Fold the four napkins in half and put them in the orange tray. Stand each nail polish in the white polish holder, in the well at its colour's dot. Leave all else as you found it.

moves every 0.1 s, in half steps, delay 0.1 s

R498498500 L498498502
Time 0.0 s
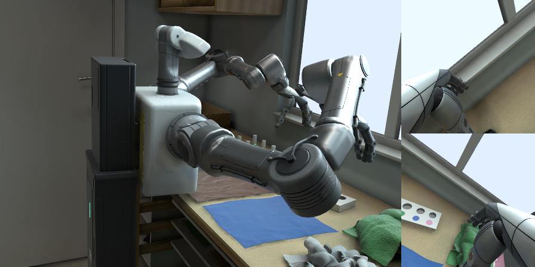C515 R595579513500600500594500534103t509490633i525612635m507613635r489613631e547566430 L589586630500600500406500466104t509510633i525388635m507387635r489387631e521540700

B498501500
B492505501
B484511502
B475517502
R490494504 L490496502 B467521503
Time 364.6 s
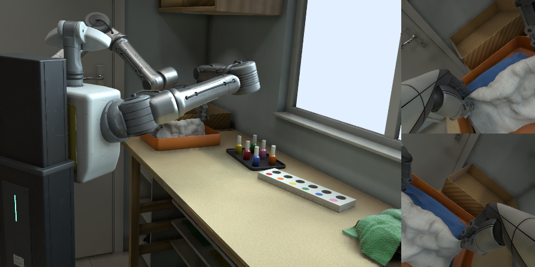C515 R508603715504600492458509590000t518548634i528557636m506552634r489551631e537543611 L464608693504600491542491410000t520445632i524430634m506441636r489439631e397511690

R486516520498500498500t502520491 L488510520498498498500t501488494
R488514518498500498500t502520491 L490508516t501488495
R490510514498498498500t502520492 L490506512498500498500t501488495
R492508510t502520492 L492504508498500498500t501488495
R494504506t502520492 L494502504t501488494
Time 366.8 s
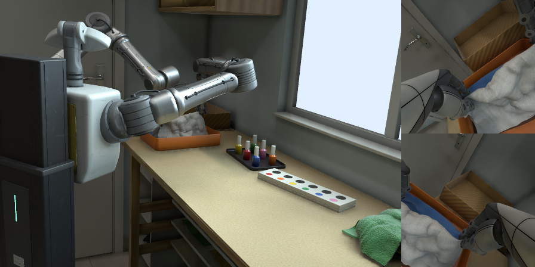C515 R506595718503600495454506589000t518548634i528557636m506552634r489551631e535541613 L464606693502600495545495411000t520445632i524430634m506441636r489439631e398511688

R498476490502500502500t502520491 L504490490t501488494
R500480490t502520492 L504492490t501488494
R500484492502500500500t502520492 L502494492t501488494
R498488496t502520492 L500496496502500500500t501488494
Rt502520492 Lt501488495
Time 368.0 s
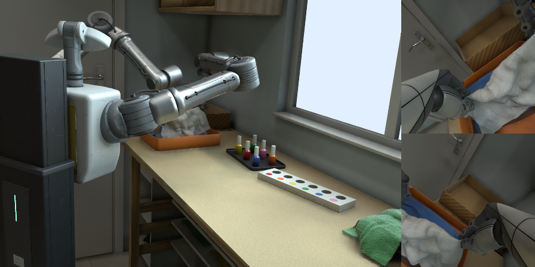C515 R506590716502600497454504589000t518548634i528557636m506552634r489551631e536540610 L466604691502600497546497411000t520445632i524430634m506441636r489439631e401510686

R500508496502500500500t502520492 L496498498t501488494
R502514494t502520492e504504496 L496496496502502500500t501488494
R504518492502502502500t502520492 L496496494t501488494
R504520488t502520492 L496496492502502502500t501488494
R506522486502504500500t502520492 L498498492502502502500t501488494
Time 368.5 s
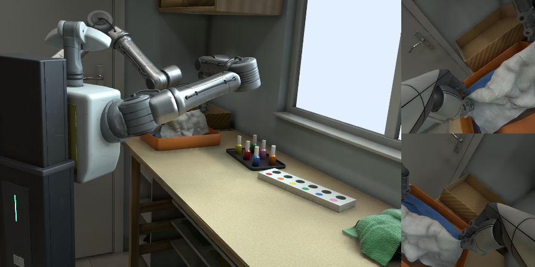C515 R507594715501600498455502589000t518548634i528556636m506552634r489551631e538541608 L466604690501600498545497411000t520445632i524430634m506441636r489439631e401509685

R508522482502504500500t502520492 L500498492502504502500t501488495
R508520480502504500500t502520492 L498498494502504500500t501488495
R506520484502504502500t502520491 L496498496502504500500t501488495
R502522490t502520491 L496502498500504500500t501488494
R496522502498502498500t502520491 L494508506498502500500t501488494
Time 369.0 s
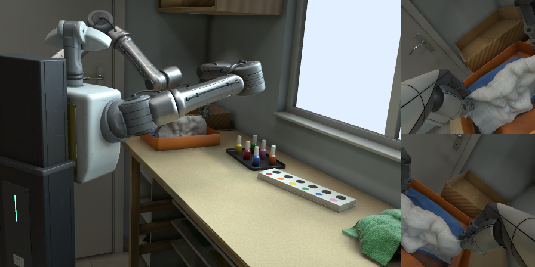C515 R510599711500600499458501591000t518548634i528557636m506552634r489551631e540543604 L466604689500600500542499409000t520445632i524429634m506440636r489439631e401509685

R492520512496500496500t502520492 L490512514496500498500t501488494
R488516520494500496500t502520492 L486512520494500496500t501488494
R484512522494500498500t502520492 L486510520494500496500t501488494e482508520
R484508524494500496500t502520492 L486510520494498496500t501488494e484508518
R484510524494498496500t502520492 L486510520494498496500t501488494
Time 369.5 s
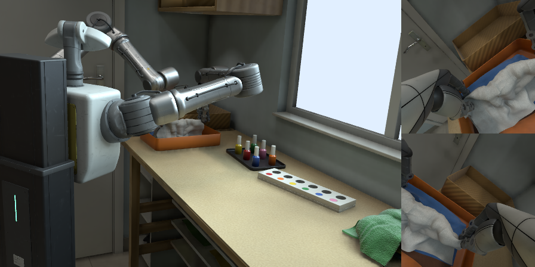C515 R508605715502600495458505591000t518547634i528556636m506552634r489551631e538545611 L464607693502600495542495409000t520445632i524430634m506441636r489439631e398511689

R486512522t502520492 L486512522t501488494
R488514520498500498500t502520492 L488514520496500498500t501488494
R490514516498500498500t502520492 L490512516t501488495
R492512512498500498500t502520492 L492508512498500498500t501488495
R492510508498500498500t502520492 L492506508498500498500t501488495
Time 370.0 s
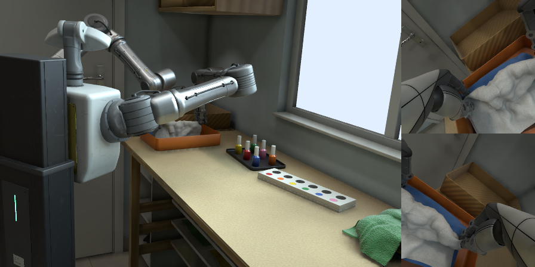C515 R506608720504600492458509590000t518548634i528557636m506552634r489551631e535546616 L461610697504600492542491410000t520445632i524430634m506441636r489439631e394513693

R494506504t502520492 L494504506t501488494
R496502502t502520491 Lt501488494
Rt502520491 Lt501488494
Rt502520492 Lt501488494
Rt502520492 Lt501488494
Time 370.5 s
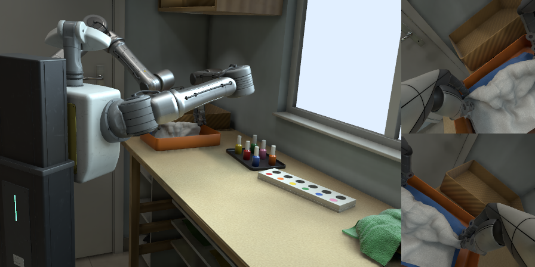C515 R505610721505599491458510590000t518548634i528556636m506552634r489551631e534547618 L461611699505599491542490410000t520445632i524430634m506441636r489439631e393514694

R496498500t502520492 Lt501488494
R494500504498500500500t502520492 L496500502t501488494
R492504508t502520492e488502516 L494504504498500500500t501488494
R490506514498498500500t502520492 L492506508498498500500t501488494
R488508520t502520492 L492508512498496500500t501488494
R486510522500496498500t502520491 L492508512t501488495
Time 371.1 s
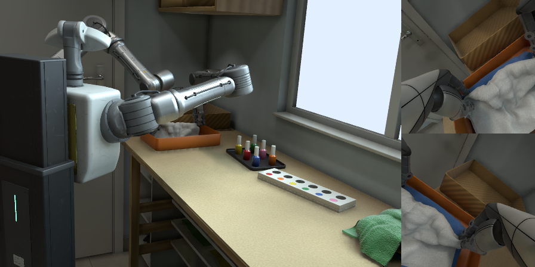C515 R504611724504599489457511590000t518548634i528557636m506552634r489551631e531548622 L460612700505599490543489410000t520445632i524430634m506441636r489439631e392515695

R488512522t502520491 L492510512500498498500t501488495
R488512518502498500500t502520492 L492508510502498500500t501488495
R490510514502498500500t502520492 L494506510502498500500t501488494
R492506510502498500500t502520492 L496504506502498500500t501488494
R494504506t502520492 L496504504t501488494
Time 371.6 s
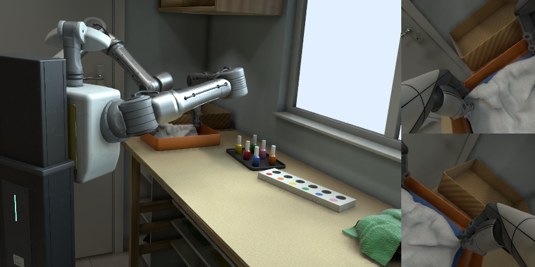C515 R501614729505599490455511589000t518548634i528557636m506552634r489551631e528551627 L459615703505599490545489411000t520444632i524429634m506440636r489439631e392516697

Rt502520492 Lt501488494
R498498500t502520492 Lt501488494
Rt502520492 Lt501488494
Rt502520491 Lt501488494
Rt502519492i494485494m500498499r500501500 Lt500489495m500508496r500499500
Rt500508496i496494497m500505500r500507501 Lt499500499i500503500m500502498r500496500
Rt498491499i497507499m500511501r500515500 Lt497517502i501500500m500492499r500491500
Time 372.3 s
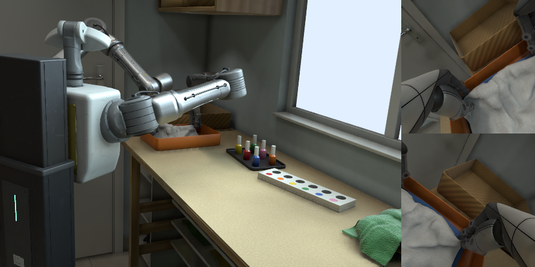C515 R501615730505599490455511589000t518548634i528557637m506553634r489553632e528551627 L458615704505599491545489411000t520445632i524429634m506441636r489438631e392517697

Rt497481500i498515500m500515501r500519501 Lt495526503i501498501m500487500r500489500
Rt497479501i500518500m500511501r500512499 Lt495528503m500486500
Ri499511500m500511501r500509499 Lt497516501m500492500
Rt499495500i498503499r500504499 Lt499505500m500498500
hold
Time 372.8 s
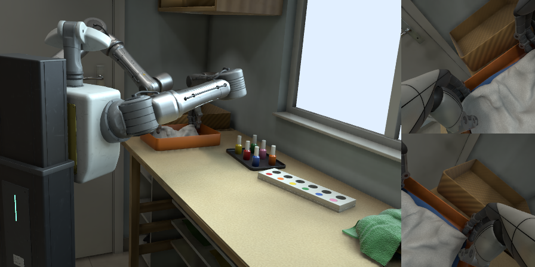C515 R501615730505599491455511589029t515527634i525574636m506571635r489572631e528551627 L458615704505599491545489411029t515473634i525428635m506427635r489427631e392517697

Rt500501500 Lt500499500
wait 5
R496496502 L496494502
R494492504 L494488506
R492486508 L492482512
R492480508 L490478514
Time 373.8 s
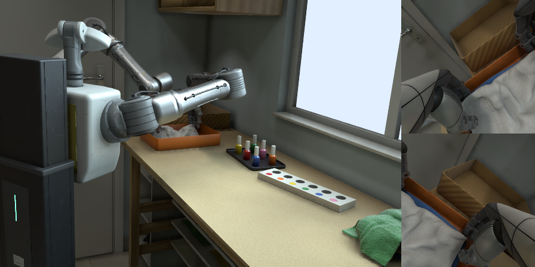C515 R500614730505599490455511589028t515528634i524573635m506573635r489573631e527551628 L458614705505599491545489411028t515472634i525428635m506427636r489427631e390516697

R492474508 L490472512
R494468506 L492470510
R496464502 L494468508
R498462502e488484506 L496466506
R498462500e488480506 L498466502
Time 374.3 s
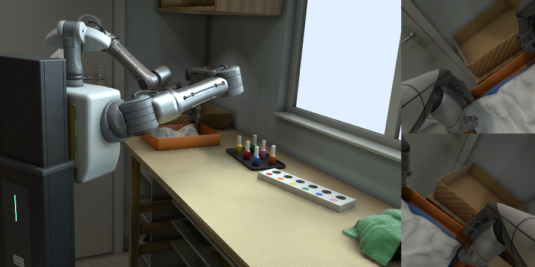C515 R499607732505599491455511589028t515528634i524573635m506573635r489573631e525548629 L456607708505599491545489411028t515472634i525428635m506427636r489427631e386513697

R498462498 L498466498
R500462496 L500466498
R500464496 L500466496e500486488
R500464494 L502464494
R500464492 L502462490
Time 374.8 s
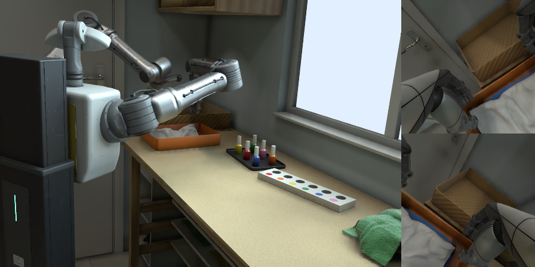C515 R500599732505599491455511589028t515528634i524573635m506573635r489573631e524544629 L456600708505599490545489411028t515472634i525428635m506427636r489427631e384509695

R502464492 L502464488
R502466492 L504464488
R502468490 L504470488
R502474490 L504474488
R502480492 L504480488
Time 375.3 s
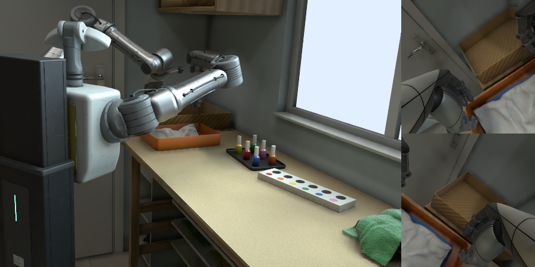C515 R500590730505599491455511589028t515528634i524573635m506573635r489573631e525540627 L458590705505599491545489411028t515472634i525428635m506427636r489427631e383505691

R500486494 L502484490
R498490496 L500490494
R498496498
hold
hold
